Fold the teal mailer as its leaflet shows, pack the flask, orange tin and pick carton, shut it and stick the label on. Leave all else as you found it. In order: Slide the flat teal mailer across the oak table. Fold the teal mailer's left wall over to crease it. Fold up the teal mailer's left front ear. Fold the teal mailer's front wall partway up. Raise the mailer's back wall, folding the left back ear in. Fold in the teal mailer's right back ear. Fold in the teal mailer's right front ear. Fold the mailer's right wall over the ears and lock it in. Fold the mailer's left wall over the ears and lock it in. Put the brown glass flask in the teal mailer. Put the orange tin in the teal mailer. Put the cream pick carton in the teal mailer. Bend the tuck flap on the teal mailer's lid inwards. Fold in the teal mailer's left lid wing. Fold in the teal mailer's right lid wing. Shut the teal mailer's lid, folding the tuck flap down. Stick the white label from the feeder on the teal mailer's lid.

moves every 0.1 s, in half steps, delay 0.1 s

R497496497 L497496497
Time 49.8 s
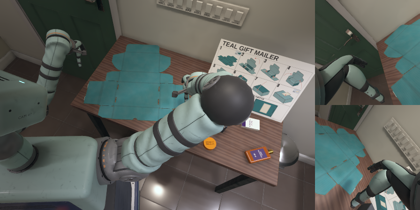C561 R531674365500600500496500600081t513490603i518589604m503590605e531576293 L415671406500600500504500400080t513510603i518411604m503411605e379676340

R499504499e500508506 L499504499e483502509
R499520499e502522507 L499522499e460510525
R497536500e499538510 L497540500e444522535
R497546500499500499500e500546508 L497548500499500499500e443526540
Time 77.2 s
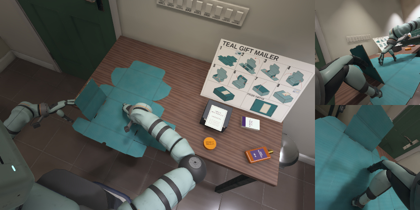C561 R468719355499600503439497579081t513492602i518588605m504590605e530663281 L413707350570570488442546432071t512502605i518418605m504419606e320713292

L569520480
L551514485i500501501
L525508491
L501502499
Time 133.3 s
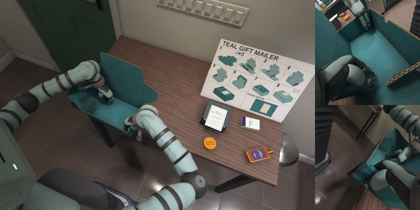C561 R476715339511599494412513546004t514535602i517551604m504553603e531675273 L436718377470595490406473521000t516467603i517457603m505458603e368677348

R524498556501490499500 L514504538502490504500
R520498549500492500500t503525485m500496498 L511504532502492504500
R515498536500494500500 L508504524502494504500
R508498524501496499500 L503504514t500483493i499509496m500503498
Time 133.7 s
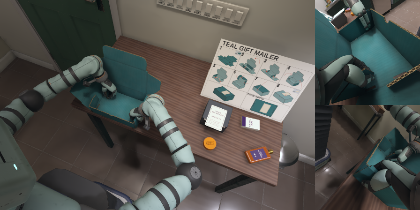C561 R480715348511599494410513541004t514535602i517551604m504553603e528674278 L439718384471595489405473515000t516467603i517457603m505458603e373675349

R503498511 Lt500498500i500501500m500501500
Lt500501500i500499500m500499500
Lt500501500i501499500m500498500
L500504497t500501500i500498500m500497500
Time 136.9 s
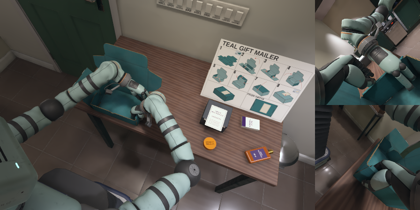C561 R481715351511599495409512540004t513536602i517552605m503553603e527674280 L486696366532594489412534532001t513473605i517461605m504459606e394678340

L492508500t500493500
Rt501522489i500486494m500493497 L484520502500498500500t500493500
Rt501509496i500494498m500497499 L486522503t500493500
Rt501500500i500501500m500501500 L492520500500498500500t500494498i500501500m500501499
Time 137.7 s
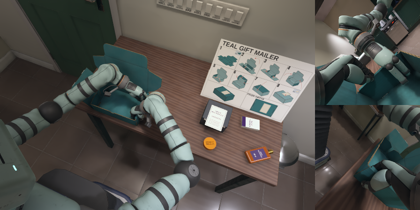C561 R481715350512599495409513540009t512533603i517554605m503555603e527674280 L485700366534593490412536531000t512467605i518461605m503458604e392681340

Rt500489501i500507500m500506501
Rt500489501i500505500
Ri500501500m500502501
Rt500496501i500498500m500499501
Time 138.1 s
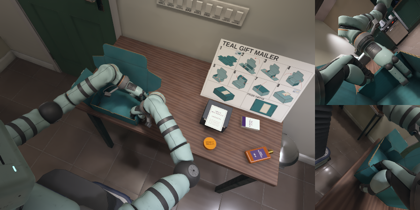C561 R481715350512599495409513540026t512522604i517561605m503561604e527674280 L485700366534593490412536531000t511468605i517462604m503459603e392681340

Rt500498501m500497501
hold
R500498503m500499500
R502498504
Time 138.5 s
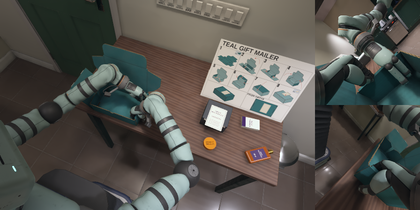C561 R481715350512599495409513540026t512520605i517559605m503559605e527674280 L484700366534594489412535531000t511468605i517463604m503460603e392681340

hold
hold
R499458504 L482492505
R495418509 L463458509i500503499
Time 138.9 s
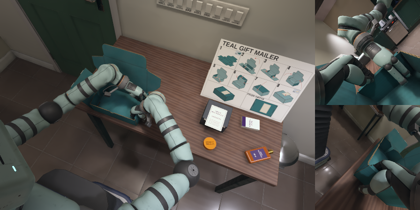C561 R481714351512599495409513540026t512520605i517558605m503559605e527674280 L484700366533594489412535531000t511468605i517463604m503459604e392681340

R485410513501504501500 L446436510t502500500i501494502m500495502
R478422515503510503500t501504499i501499500m500498500 L427436507499500501500t502514501i502478504m500478503
R471444522503516506500t501506499i501496500m500495500 L412448508500500503500t501524500i501472502m499470502
R465468533504522507500t500505500 L406458512500500506500t501523500i500471500m501474499
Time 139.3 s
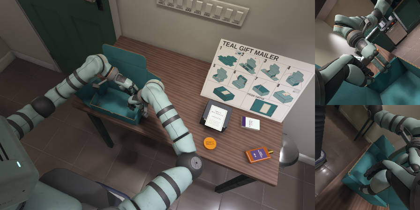C561 R477696355509600496412510546021t513523604i518557605m503557605e527664285 L469688369531594490411533530021t513479605i519447608m503443607e379680345

R461488541506526508500t500503500i500497500m500495500 L406468515503500511500
R463502542507528510500t500503500i500497500m500495500 L406474515505500515500i499489497
R468522536506524508500t500504500i500497500m500496500 L404478511505500518500i501491499
R474544522504516507500i500496500m500495500 L401480511505500521500i500497500
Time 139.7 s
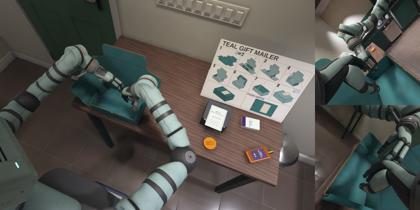C561 R469697364502600499422502562012t513527604i518553605m503551605e522666289 L448682373522597493407523530052t513493605i518428605m504428605e363676349

R483568509t500504500i500496500m500495500 L400482512505500518500i500500501
R492582503501504501500t500504500i500496500m500495500 L401484514503500514500i500501500
R497578500t500504500i500496500m500495500 L401490516i500501500e438488493
R499564499t500504500i500496500m500495500 L400496521e437498487
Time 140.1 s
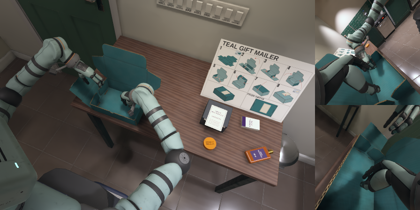C561 R467713366500600499424500565002t513532604i518548605m503545605e519675288 L426679377512599496406513530053t513494605i517428605m504428605e347672350

R499550499t500504500i500496500 L400500521498500496500e436502483
R497536497t500504500i500496500 L399502522497500492500e437506479
R500524497i500496500 L399504525496500490500
Rt501513495i499493497m501496498 L402510528496500490500
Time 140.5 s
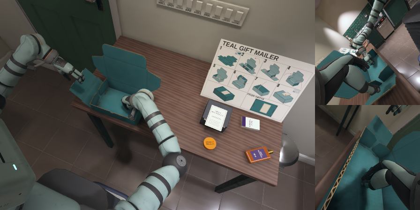C561 R466718366500600500424500566000t512534605i518545605m503542605e517678287 L406679381517598495406518530053t513494605i517428605m504428605e336672346

Rt504525487i498485492m501492495 L412516529494500489500
Rt506534479i498479488m501488493 L421522524493500485500
Ri498481489 L438536521494500480500
Rt506529482 L457550517492500476500
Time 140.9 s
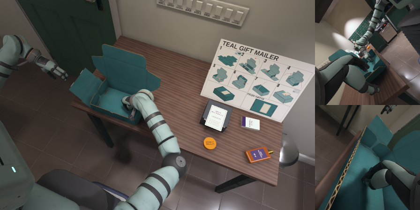C561 R466719366500600500424500566000t511541602i518539603m504539603e517679288 L387685386530595491410532529053t513494605i517428605m504428605e324676339

Ri498484490m501491495 L475562509491500472500
L486572503489500468500
L492576503489500468500
L493570504489500471500
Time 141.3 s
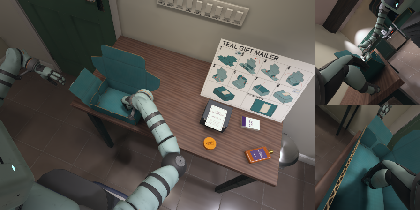C561 R466719366500600500424500566000t511542602i518539603m503539603e517679288 L383698387549586484418552526053t513494605i517428605m504428605e325684335

L497542503495500482500
L500512500
L500500500499500501500
L501498501499500501500
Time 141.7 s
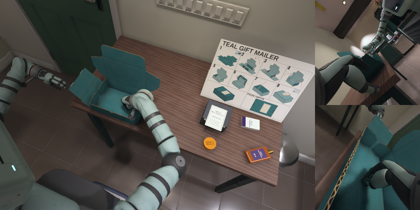C561 R466719366500600500424500566000t511542602i518538603m503539603e517679288 L382706387559579481425562524053t513494605i517428605m504428605e328690333

hold
hold
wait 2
L501496501
hold
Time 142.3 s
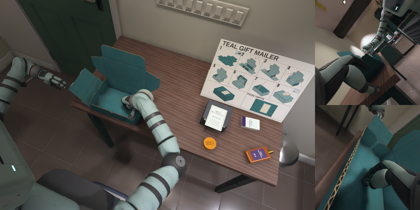C561 R466719366500600500424500566000t511542602i518538603m503539603e517679288 L382706387559579481425562524053t513494605i517428605m504428605e328689334

L503498500
hold
hold
L538502489t500501500i500499500m500499500
L574504477497502500500
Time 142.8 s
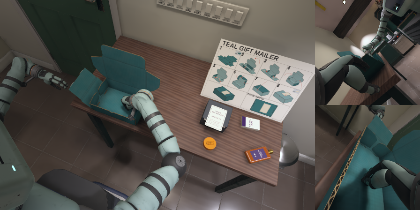C561 R466719366500600500424500566000t511542602i518538603m503539603e517679288 L386706387559579481425562524053t513494605i517428605m504428605e329691333

L587504473e538534492
L584500473
L577492474
L570486476t500501500i500499500m500499500
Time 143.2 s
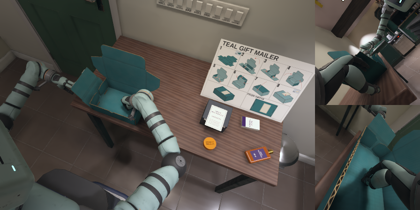C561 R466719366500600500424500565000t511542602i518538603m503539603e517679288 L404706380558579480425562524054t513494605i517427605m504427605e336697331

L563482477500502500500
L559480479499502501500t500502500i500498500m500497500
L555482480
L549488483501500501500
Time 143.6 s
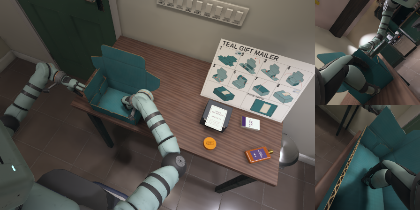C561 R466719366500600500424500565000t511542602i518538603m503539603e517679288 L416702376557579479425561524057t513496605i517427606m504425605e341699332

L546498483504500507500
L548506482503500514500i500493500
L545514485508500524500i500491499m500498500
L536518488509500531500t500499500i500497500m500501500
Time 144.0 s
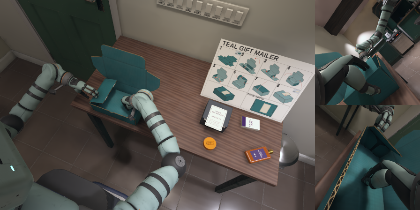C561 R466719366500600500424500566000t511542602i518538603m503539603e517679288 L425703372549585482419552526059t513496605i517425605m504424605e345698333

L524522492511500535500t500496500i500504500m500502500
L515524495512500536500t500489500i500510500m500505500
L510524498512500536500t500495500i500506500m500503500
L506522500511498535500t500496500i500505500m500504500e513482518
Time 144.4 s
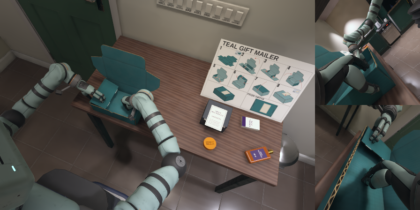C561 R466719366500600501424500565000t511542602i518538603m503539603e517679288 L429708371525596490408527530047t513489605i517430605m504428605e347693338

L501520501511496532500t500496499i500506500m500505500
L500516500509496528500
L499514501509494525500t500496499i500506500m500504500
L499512501508496521500t500496500i500506500m500505500
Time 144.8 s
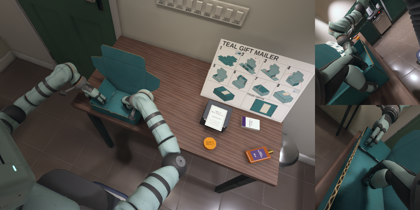C561 R466719366500600501424499565000t511542602i518538603m503539603e517679288 L428712371503600498404504528039t513485604i517434605m504432605e349690341

L499508501506498517500t500496500
L499506501505500513500t500496500i500505500m500504500
L497506503503504508500t500496500i500505500m500504500
L497504503502504507500t500496499i500505499m500504499
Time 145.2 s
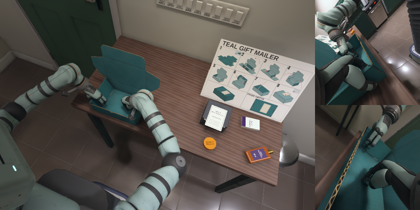C561 R466719366500600501424499565000t511542602i518538603m503539603e517679288 L427714371494600501404494527031t513481604i517438605m504436605e350688342

L497502503502504504500t500496499i500505499m500504500
L497504503502506504500i500505499m500504500
L497504503502506504500t500497499i500505499
L496504504503504506500t500496499i500506499
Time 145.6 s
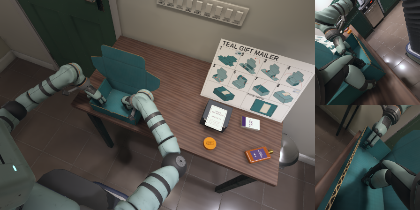C561 R466719366500600501424499565000t511542602i518538603m503539603e517679288 L427714372490599503405490531025t513478603i518441605m504439605e351687343

Lt500495499i500507499m500504499
Lt500495499i500508499
Lt500494499m500505499
Lt500493499i500509498
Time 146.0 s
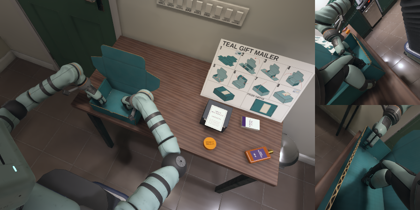C561 R466719366500600501424499565000t511542602i518538603m503539603e517679288 L427714372489599504406488532024t514477603i518441605m504440605e351686344

Lt500492499i499510498m500505499
Lt500491498
Lt500490497i499510497m500505498
Li500511497m500506498
Lt500489496i500512497
L497504503t500488496
Lt500487496i500513497m500507499
Lt501486495m500507498
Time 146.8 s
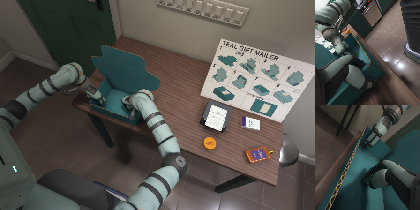C561 R466719366500600501424499565000t511542602i518538603m503539603e517679288 L427714372489599504406488532022t513476603i518442605m504440605e351686344

Lt501485495i499514496
Lt501483495m500508498
Lt501483494i499515495
Lt501482493
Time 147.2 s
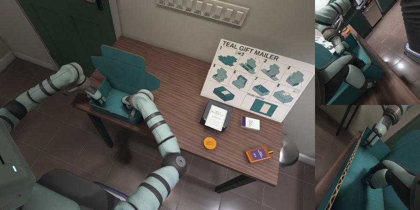C561 R466719366500600501424499565000t511542602i518538603m503539603e517679288 L427714372489599504406488532021t513476603i517443605m504441605e351686344

Lt501481493i500516495m500508497
Lt501480492m500509497
hold
Lt502479491i499517494
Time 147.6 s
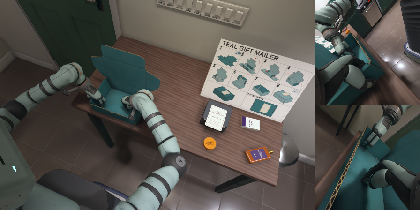C561 R466719366500600501424499565000t511542602i518538603m503539603e517679288 L426715372489599504406488532018t514474603i518445604m504443604e351686344

Lt502475490i499519493m500511497
hold
Lt502474489i499518494m500509498
Lt502474488m500507498
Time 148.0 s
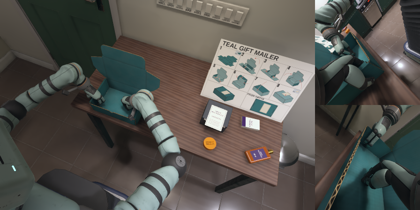C561 R466719366500600500424500565000t511542602i518538603m503539603e517679288 L426715373488599504406487532005t514470602i518453602m504452602e351686344

Lt502473487i499514494m500506498
Lt503472486i499515494m500506498
hold
R496498502 Lm501506497
R487462507 Li498515493
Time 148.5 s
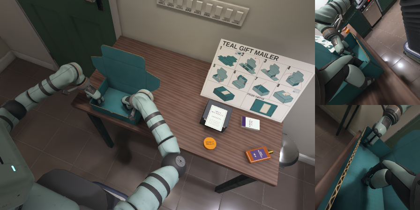C561 R466719366500600500424500565000t511543602i518538603m503539603e517679288 L426715373488599504406488532004t514470603i519454604m503453603e351686344

R478428515501496501500
R469416518504492504500
R459426522506488508500
R453440527507484513500
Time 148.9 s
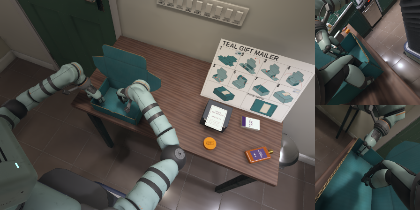C561 R459703371497600502421496561000t511543601i518539603m503540604e514671294 L426715373488599504406488532004t512469603i515453604m504452603e351686344

R446452531510480515500
R440458534513478518500 Li502516492m500508496
R436468535512478520500t506522486i498486492m502492496
R433480536512480520500t504516491i499491495m501494497
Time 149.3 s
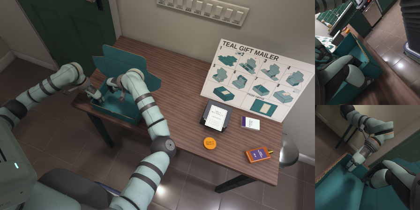C561 R446694379483598508414481547000t511543601i518539603m502539604e503670301 L426715373488599504406488532004t512469603i517453604m504452603e351686344

R434494534512484520500t502508496i500496499m501497499
R439510533510490518500t501500499i502500501m501500500
R454516522507494513500t501495500i503503502m501501501
R479508508504498507500t500496500
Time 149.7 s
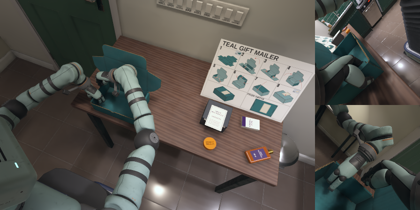C561 R434695386471595512413468537000t511542602i519541605m503540604e492670306 L426715373488599504406488532004t513469603i518453604m504452603e351686344

R499500499t499497500i500502501
hold
hold
hold
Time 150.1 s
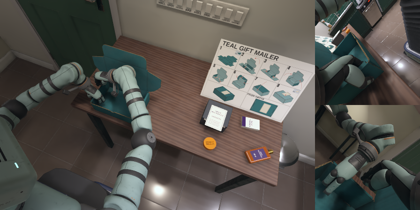C561 R432696387469594513413466537000t512540601i520544606m503539604e489671306 L426715373488599504406488532004t513469603i518453604m504452603e351686344

hold
R501498493
R500498492 Lt504474486m500509495
hold
Rt499498500
hold
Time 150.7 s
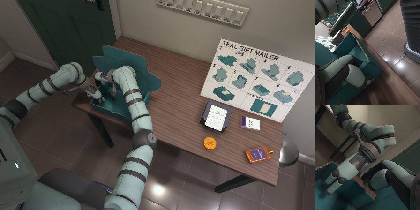C561 R432696386469594513413466537000t512539601i520544606m503539604e490672306 L426715373488599504406488532004t513469603i518453604m504452603e351686344

hold
R503506497
R508518500 Lt504475487i499515493
R508522500500502500500 Lt502487495i500507497m500504498
R504520498 Lt500501500i501500500m500500501
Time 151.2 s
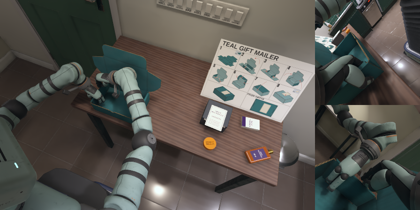C561 R433700387469594513414466537000t512539601i520544606m503539604e489673305 L426715373488599504406488532004t513469603i517453604m504452603e351686344

R503520497i500499500 Li500499500m500499500
R501524496m499501502 Lt500501500i500499500m500499500
R500524497i499498499m499503502 Lt500501500i500498500m500498500
Ri499497499 Lt500502500i500497500m500497500
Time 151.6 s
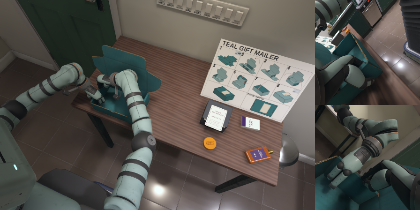C561 R434701386468594514414465537000t513538601i520545607m503537603e489674305 L426715372488599504406488532008t512471603i518451604m504450603e351686344

Lt501508501i500493501m500493501
Lt501509501i500493501
Lt500506501i500494500m499495501
Li500497500m499497501
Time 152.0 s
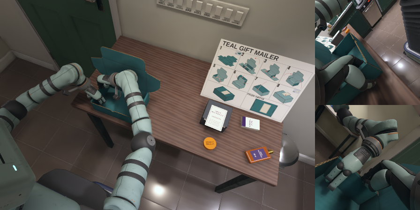C561 R434701386468594514414465538000t513538601i520545606m503537603e489674305 L426715372488599504406488532023t513479604i518443605m504443604e351686344

Li500498500
hold
Ri499497499
L499498501
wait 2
